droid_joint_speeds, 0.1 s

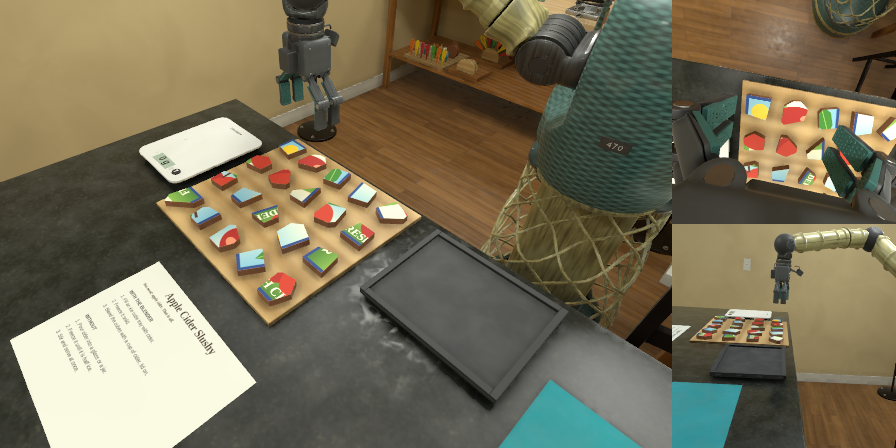R joints 164 58 18 106 -61 -81 39, 636 -496 116, 1 0 -100, 26 96 1, 112. Torso joints 593. Camera 1183 5 505, -58 -45 -68, -62 78 0

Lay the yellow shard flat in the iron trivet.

[-0.02, 0.03, -0.03, 0.01, -0.05, 0.04, -0.01, 0.00, -0.022]
